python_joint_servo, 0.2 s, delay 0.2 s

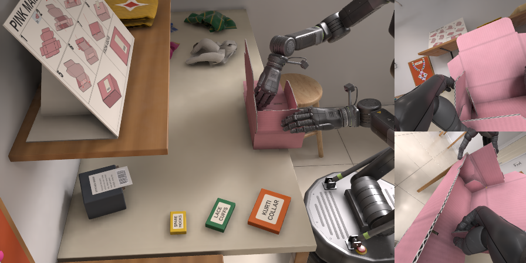R joints 26 28 -38 95 51 -58 -51, 482 -104 818, 35 -6 -93, 22 98 2, 0, tips 14 37 124, 21 50 123, 5 50 124, -12 50 121, -27 50 109. L joints 40 45 -94 120 -43 -78 122, 420 115 890, 66 -25 -71, -75 -24 -62, 96, tips 16 10 122, 20 -97 126, 4 -107 125, -13 -107 122, -28 -104 102. Torso joints 352. Base. Camera 784 1086 1750, -4 -75 -66, -100 7 -2
right.servo_j([0.460, 0.487, -0.665, 1.651, 0.884, -1.007, -0.892])
right.gripper.move(0.000)
right.move_thumb(0.014, 0.037, 0.124)
right.move_index(0.021, 0.050, 0.123)
right.move_middle(0.005, 0.050, 0.124)
right.move_ring(-0.012, 0.050, 0.121)
right.move_little(-0.027, 0.050, 0.109)
left.servo_j([0.697, 0.780, -1.633, 2.101, -0.751, -1.360, 2.129])
left.gripper.move(0.096)
left.move_thumb(0.016, 0.010, 0.122)
left.move_index(0.020, -0.097, 0.126)
left.move_middle(0.004, -0.107, 0.125)
left.move_ring(-0.013, -0.107, 0.122)
left.move_little(-0.028, -0.104, 0.102)
torso.move(0.352)
base.move(0.000, 0.000, 0.000)

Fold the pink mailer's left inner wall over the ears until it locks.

right.servo_j([0.451, 0.483, -0.675, 1.619, 0.886, -0.997, -0.912])
right.move_thumb(0.017, 0.051, 0.120)
right.move_index(0.021, 0.048, 0.123)
right.move_middle(0.005, 0.049, 0.123)
right.move_ring(-0.013, 0.049, 0.120)
left.servo_j([0.856, 0.754, -1.650, 2.125, -0.454, -1.315, 1.781])
left.gripper.move(0.094)
left.move_thumb(0.015, 0.008, 0.123)
left.move_index(0.022, -0.099, 0.126)
left.move_middle(0.004, -0.107, 0.126)
